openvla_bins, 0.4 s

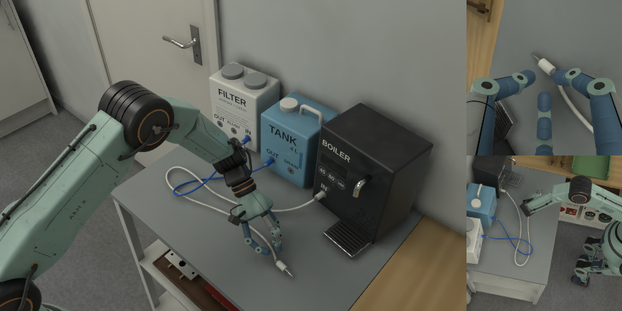R 100 225 1064, 45 89 4, -37 14 92, 25, tips 0 -21 147, 18 10 147, -18 10 147. Camera 943, -4 -73 -68

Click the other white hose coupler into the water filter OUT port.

138 149 125 127 119 119 45 128 128 128 128 128 128 128 128 128
